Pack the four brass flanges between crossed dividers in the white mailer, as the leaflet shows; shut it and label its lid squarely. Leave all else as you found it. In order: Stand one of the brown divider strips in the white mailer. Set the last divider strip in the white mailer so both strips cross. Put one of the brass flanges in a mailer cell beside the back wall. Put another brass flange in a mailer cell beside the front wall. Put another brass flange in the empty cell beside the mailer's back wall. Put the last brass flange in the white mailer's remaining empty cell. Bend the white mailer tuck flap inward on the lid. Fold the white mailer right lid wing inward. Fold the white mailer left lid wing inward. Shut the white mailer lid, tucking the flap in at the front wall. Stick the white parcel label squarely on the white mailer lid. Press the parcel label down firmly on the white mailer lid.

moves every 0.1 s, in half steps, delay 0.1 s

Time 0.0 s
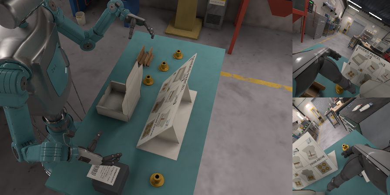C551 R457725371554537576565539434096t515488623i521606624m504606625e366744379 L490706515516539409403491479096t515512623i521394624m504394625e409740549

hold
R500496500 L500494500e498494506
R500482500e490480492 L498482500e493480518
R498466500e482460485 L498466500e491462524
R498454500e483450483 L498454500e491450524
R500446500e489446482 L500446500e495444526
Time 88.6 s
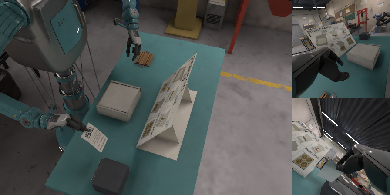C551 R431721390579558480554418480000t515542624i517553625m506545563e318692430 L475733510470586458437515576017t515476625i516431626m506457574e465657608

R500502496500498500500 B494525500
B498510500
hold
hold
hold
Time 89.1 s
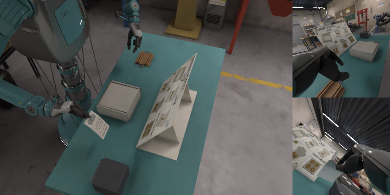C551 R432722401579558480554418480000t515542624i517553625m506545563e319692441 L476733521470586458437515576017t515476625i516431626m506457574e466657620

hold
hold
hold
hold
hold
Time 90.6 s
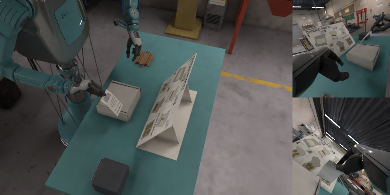C551 R448723438579557479554418480000t515542624i517553625m506545563e329706473 L475733503469586458437515577017t515476625i516431626m506457574e471661603

R539502589 L498500450
R526502557500500500500 L496498450
L498500450
R500500502 L498500450
L496500450
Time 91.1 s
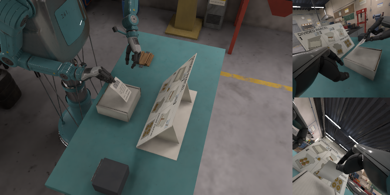C551 R455723453579557479553418480000t515542624i517553625m506545563e334707484 L474733490469585458437515576017t515476625i516431626m506457574e473663591

L498500450
Rt503509497 L497500454500502500500
L499498472e503492468
L500500490e502494488
Le500500498
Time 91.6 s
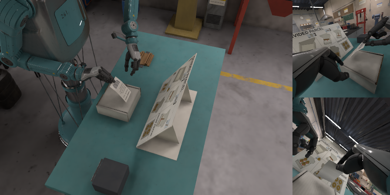C551 R454723453580557479554418480000t516542624i517553625m506545563e334707484 L474733479469586459438515577017t515476625i516431626m506457574e474662582

hold
hold
R502514498502500500500 L498504486498486500500
R504526498e505504484 L497506474494472500500
R504532498e505506480 L495508470492464500500
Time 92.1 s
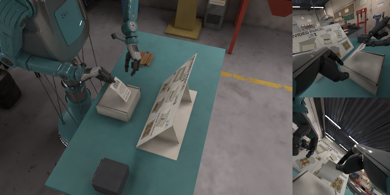C551 R455725453580557479553418479000t516542624i517553625m506545563e335707482 L474734477472585456433516573017t515476625i516431626m506457574e471669582

R502534498e505506482 L497506470492464500500
R496536500502498500500e500504488 L497508468494464500500
R490536504e496500492 L497506468494464500500
R484536503500500500500e494498494 L497508468492464500500
R486536506 L497506470492468500500
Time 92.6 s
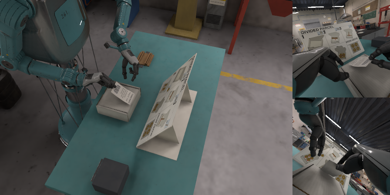C551 R454734453580557481553418479000t516542624i517553625m506545563e334708479 L474735468488582444413519546017t515476625i516431626m506457574e461686577

R492538504 L497504482496480500500
R500536500 L500502494498492500500
R502524500
hold
hold
